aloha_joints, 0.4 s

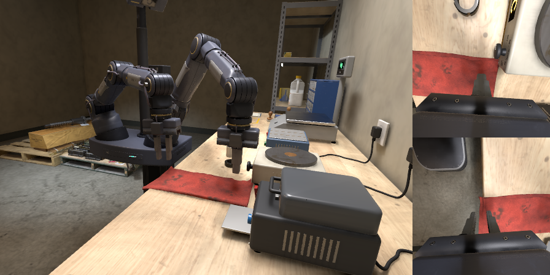R joints -62 80 -15 32 4 81 54, 396 334 58, 4 8 -100, -5 100 7, 24. L joints 38 26 -5 74 -15 66 -37, 407 573 56, 0 2 -100, 0 100 2, 0. Torso joints 497. Camera 1036 672 321, -92 -28 -27, -30 95 3
[0.659, 0.455, -0.081, 1.289, -0.258, 1.157, -0.652, 0.00, -1.091, 1.393, -0.259, 0.562, 0.076, 1.406, 0.939, 0.22, 0.497]

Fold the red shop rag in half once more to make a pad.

[0.642, 0.454, -0.074, 1.274, -0.252, 1.188, -0.638, 0.00, -1.083, 1.377, -0.256, 0.570, 0.069, 1.414, 0.931, 0.22, 0.496]
